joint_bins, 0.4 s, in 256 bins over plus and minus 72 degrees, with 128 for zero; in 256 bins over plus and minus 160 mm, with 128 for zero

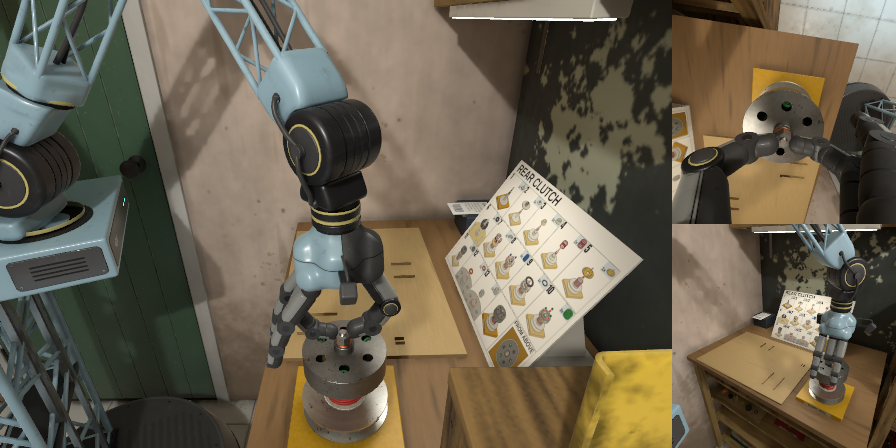R joints 18 32 -35 112 27 43 130, 486 -426 171, 1 -1 -100, -95 31 -1, 11, tips 0 -19 158, 30 95 176, 0 16 160, -30 95 176. Torso joints 531. Camera 329 -831 570, 31 83 -46, 93 -37 -4

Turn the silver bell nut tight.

128 128 128 128 128 128 128 23 128 115 136 128 128 128 128 148 140 128 128 128 128
